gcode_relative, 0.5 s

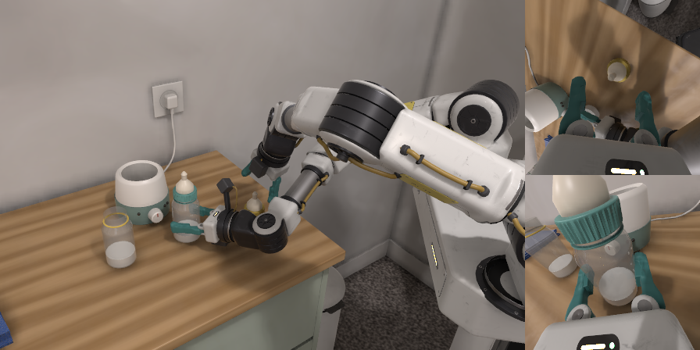R 622 -70 926, 95 -26 -16, -26 -97 0, 57. L 481 -168 969, 28 -23 -93, -77 53 -36, 72. Camera 367 695 1531, 11 -84 -53, -99 -15 4

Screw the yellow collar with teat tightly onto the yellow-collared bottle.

T1 G91 G1 X0.0 Y-0.4 Z0.0 A0.0 B0.0 C0.0 S47.1
T2 G91 G1 X10.7 Y-13.4 Z-49.8 A12.2 B14.4 C1.5 S72.0
